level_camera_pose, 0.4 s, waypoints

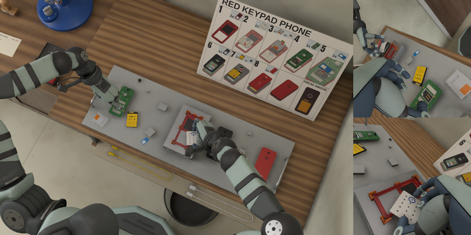R 42 1317 367, -37 92 -9, -1 10 100, 26, tips 13 13 91, 13 65 92, 5 37 59, -8 34 52. L -224 1297 481, -2 100 1, -82 -2 57, 31, tips 13 -9 91, 13 -69 91, 5 -37 62, -9 -34 55. Base. Camera 2201, -1 95 31, 100 1 0
R511829342463592491499510600026t500500500i500500500m500500500r500500500 L444824370498600501418498557031t500500500i500500500m500500500r500500500 B500500500

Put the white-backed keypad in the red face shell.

R505828343462592502529510595023t500501500i500498500m500500501r500500501 Lt500500499
